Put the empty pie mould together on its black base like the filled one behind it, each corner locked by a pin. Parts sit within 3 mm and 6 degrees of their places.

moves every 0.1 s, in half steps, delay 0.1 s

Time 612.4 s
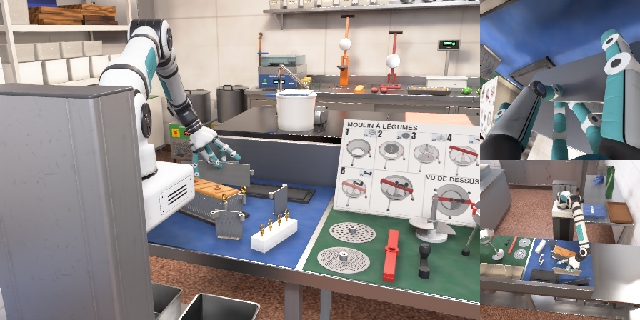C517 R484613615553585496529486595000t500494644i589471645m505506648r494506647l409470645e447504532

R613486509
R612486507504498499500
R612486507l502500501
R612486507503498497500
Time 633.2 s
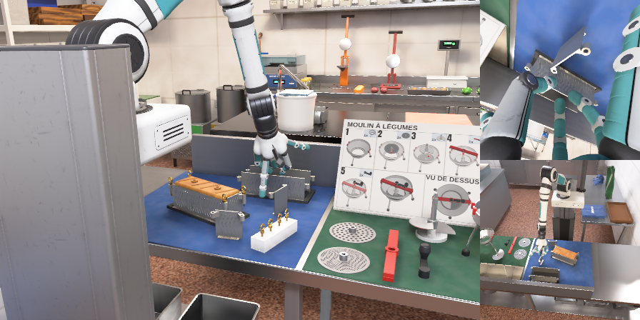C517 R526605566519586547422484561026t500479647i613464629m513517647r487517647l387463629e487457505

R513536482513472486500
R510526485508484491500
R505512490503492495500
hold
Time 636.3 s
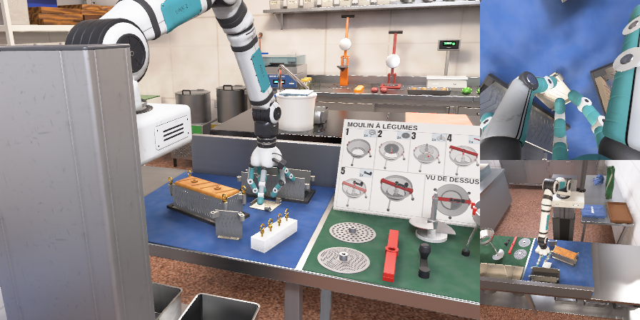C517 R517621565500600500414500550026t500479647i613464629m513517647r487517647l387463629e485473518

R499508498
R500520500
R500534500500502500500
R500542500
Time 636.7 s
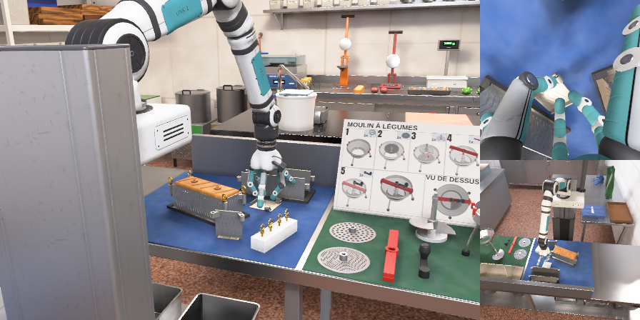C517 R517625565500600500414500551026t500479647i613464629m513517647r487517647l387463629e486477519

R499538498
R499528498
R499520498
R499516498
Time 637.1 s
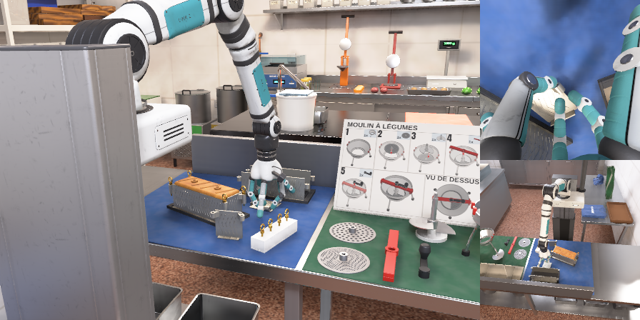C517 R517632565500600500414500551026t500479647i613464629m513517647r487517647l387463629e487483521

hold
hold
R501498498
hold
hold
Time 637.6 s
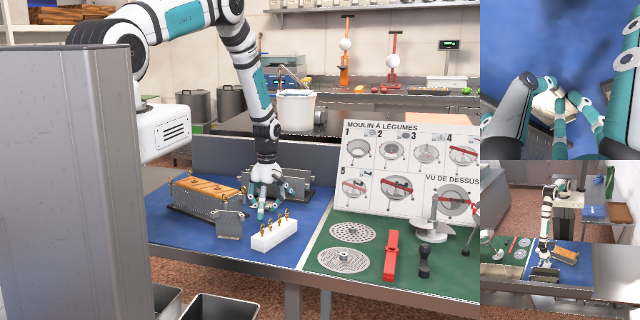C517 R517633565500600500414500551026t500479647i613464629m513517647r487517647l387463629e487484521

hold
Rt500504500m498497500r502497500
Rt500506500m497495500r503496500
Rt500506500m497495500r503496500
Rt500506500m496495500r504495500
Rt500506499m496495499r504495499
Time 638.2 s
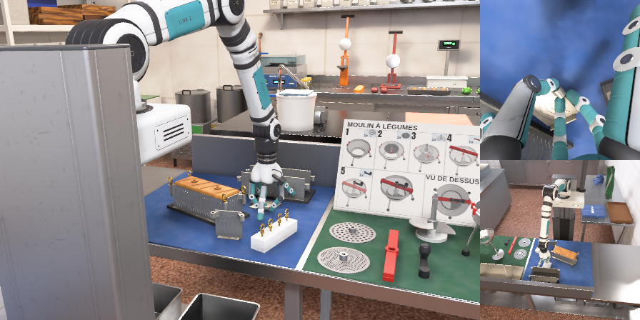C517 R517633565500600500414500551016t500485647i613464629m510513647r490514647l387463629e487484521

Rt500502499m498498499r501498499
Rt500513492i498500502m493490493r507491493l502501501
Rt500524483i495501504m487482485r512483486l504502504
Rt500530476i493502506m484477480r516478480l506502505
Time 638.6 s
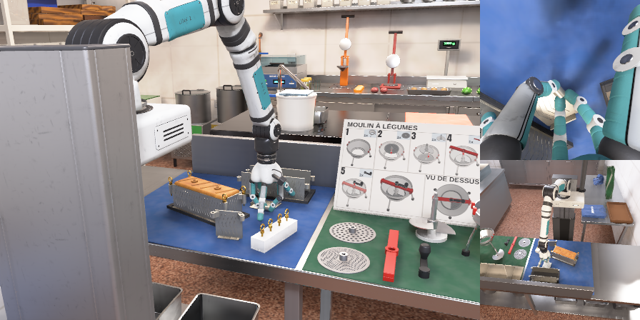C517 R517633565500600500414500551010t500487646i611464631m506512646r492512646l389464631e487484521

Rt500529477i494502505m487477481l506502505
Rt500528478i494502505m489477482r514478482l506502505
Rt500527479i494502505r513478483l506502505
Ri494502504r512478483l506502504
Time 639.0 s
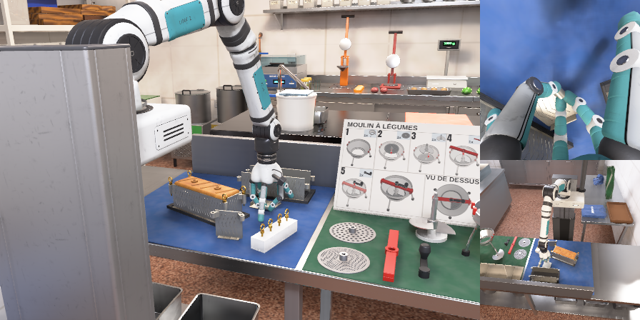C517 R517633565500600500414500551009t500488645i604466637m505511646r493511645l396466637e487484521

Ri495502503l506502504
hold
R499494498i495502503m490477483l505502503
R499490498i494502504m490476483r512477483
R499484498i494502503l505501502
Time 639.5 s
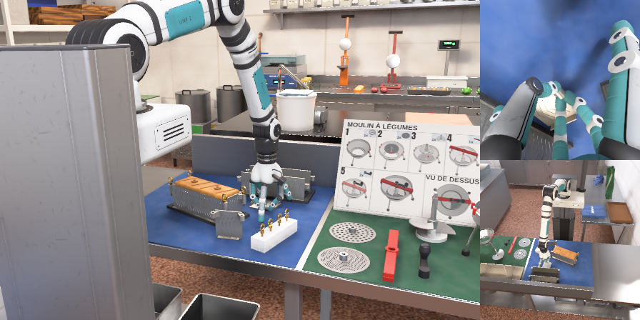C517 R517633565500600500414500551009t500488646i597469642m506511645r493511645l403469642e487483521

R499478498l504501502
R499472498m490476482r511477482l504501502
R499468498i497501501l504501502
R499466498
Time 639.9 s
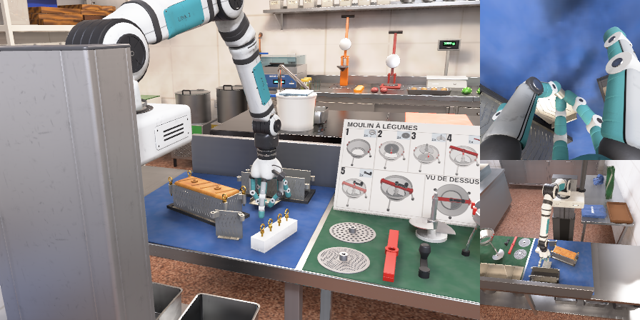C517 R517628565500600500414500551009t500488646i591470644m506511646r493511646l408470644e486479520

R499462498
R499470498m491475482r511476482
hold
hold
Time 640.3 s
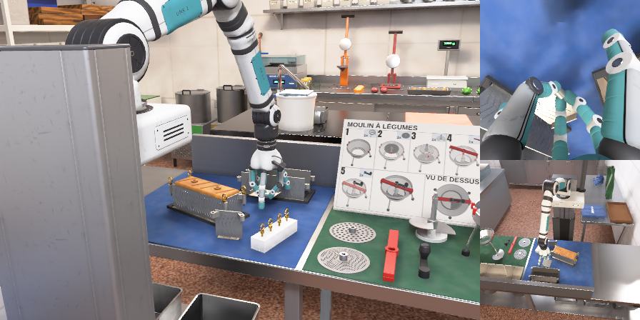C517 R517622565500600500414500551009t500488646i589471645m506511646r493511646l411471645e486474518

hold
R499484498500502500500m491475482r510476482
R493468496500504500500
R479444493500512500500
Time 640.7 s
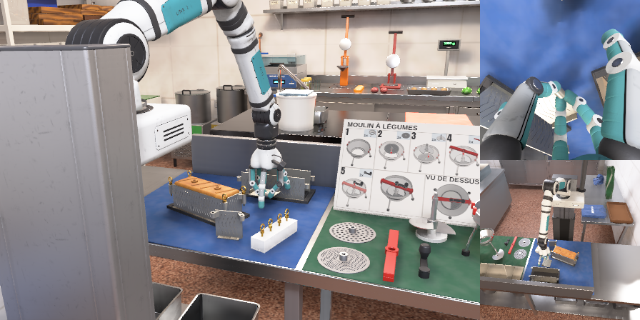C517 R517620565500600500415500552009t500488646i589471645m506511646r493511645l411471645e485472518

R464428490500518500500
R446416486500524500500
R430418483501528502500m492475483r509476483
R415436481501530502500
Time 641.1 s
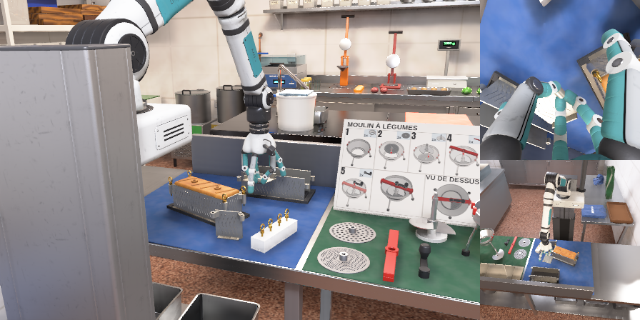C517 R508605563500600500423500564009t500488646i589471645m507511646r493511645l411471645e476457513

R402460478498530501500
R393482475498530501500
R391494475501530502500
R390498473501530502500
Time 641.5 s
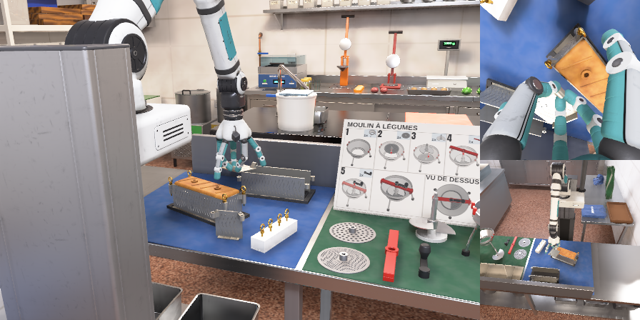C517 R487598559500600500439500579009t500488646i589471645m507510646r493511645l411471645e464448510

R392498473498530501500
R392498473498530501500
R391498475501530502500m493475483r508476483
R391498475501530502500
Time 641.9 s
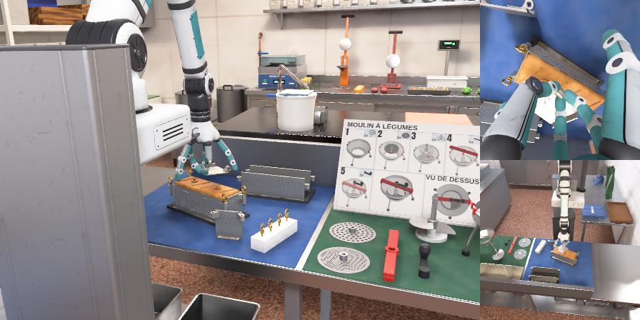C517 R463598554501600499458501591009t500488646i589471645m507510646r493511645l411471645e452444510

R392498473501530502500
R392498473501530502500
R393496475501530502500
R393498475501530502500
